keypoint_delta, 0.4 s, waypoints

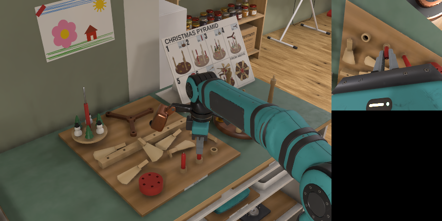R 108 780 975, 0 100 0, -15 0 -99, 13. Camera 848, 0 55 84, 100 0 0

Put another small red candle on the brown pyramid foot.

R500479500498499488502499512
